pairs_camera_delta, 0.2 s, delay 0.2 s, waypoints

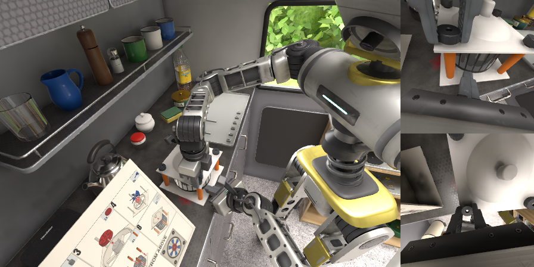R -8 143 631, 7 74 66, 36 -64 68, 23. L 30 192 705, -57 1 82, 71 -50 50, 0. Base. Camera 1491, -8 -75 -66

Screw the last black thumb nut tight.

R: position x=+0 y=+1 z=+1 rotation rx=+0.1 ry=+0.5 rz=+0.4 grip=+13 | L: position x=+2 y=+10 z=+5 rotation rx=-1.2 ry=+1.1 rz=-1.6 grip=+1 | base forward=+0 left=+0 turn_left=+0.0
